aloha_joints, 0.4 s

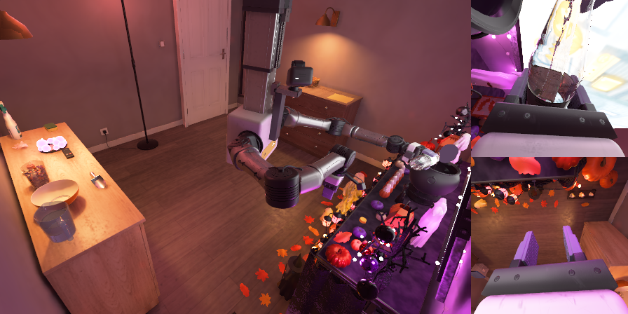R joints 113 47 -102 121 -75 87 -99, 430 -190 258, 0 -1 -100, -17 -99 0, 46. L joints 75 37 -69 60 -38 13 24, 809 254 291, 84 -55 0, 2 2 100, 60. Torso joints 383. Base. Camera 416 -1041 896, -37 75 -55, 88 47 5
[1.317, 0.643, -1.196, 1.055, -0.663, 0.234, 0.415, 0.64, 1.966, 0.825, -1.775, 2.108, -1.301, 1.518, -1.722, 0.48, 0.383, 0.000, 0.000, 0.000]

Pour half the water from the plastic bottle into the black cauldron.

[1.325, 0.644, -1.208, 1.054, -0.653, 0.232, 0.438, 0.59, 1.965, 0.825, -1.775, 2.107, -1.302, 1.518, -1.722, 0.48, 0.383, 0.000, 0.000, 0.000]
